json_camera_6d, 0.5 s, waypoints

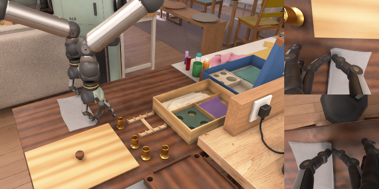R -302 -16 1249, 0 84 55, 88 -26 40, 0, tips 0 -9 145, 23 78 145, 0 6 147, -23 87 142. L -202 94 1082, -1 84 55, -89 24 -39, 0, tips 0 9 146, 23 -78 145, 0 -7 147, -23 -78 145. Base. Camera 1505, 0 -84 -55
{"right": {"position": [-0.302, -0.016, 1.249], "rotation": [-0.473, -0.483, 0.737, 0.881, -0.259, 0.396], "gripper": 0.000, "thumb": [0.000, -0.009, 0.145], "index": [0.023, 0.078, 0.145], "middle": [0.000, 0.006, 0.147], "ring": [-0.023, 0.087, 0.142]}, "left": {"position": [-0.202, 0.094, 1.082], "rotation": [0.463, 0.490, -0.739, -0.886, 0.244, -0.394], "gripper": 0.000, "thumb": [0.000, 0.009, 0.146], "index": [0.023, -0.078, 0.145], "middle": [0.000, -0.007, 0.147], "ring": [-0.023, -0.078, 0.145]}, "base": [0.000, 0.000, 0.000]}

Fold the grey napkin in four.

{"right": {"position": [-0.300, -0.014, 1.251], "rotation": [-0.472, -0.482, 0.738, 0.882, -0.260, 0.394], "gripper": 0.000, "thumb": [0.000, 0.003, 0.139], "index": [0.023, 0.079, 0.145], "middle": [0.000, -0.014, 0.137], "ring": [-0.023, 0.089, 0.140]}, "left": {"position": [-0.199, 0.095, 1.084], "rotation": [0.463, 0.489, -0.739, -0.886, 0.245, -0.393], "gripper": 0.000, "thumb": [0.000, -0.006, 0.139], "index": [0.023, -0.079, 0.145], "middle": [0.000, 0.012, 0.138], "ring": [-0.023, -0.079, 0.144]}, "base": [0.000, 0.000, 0.000]}
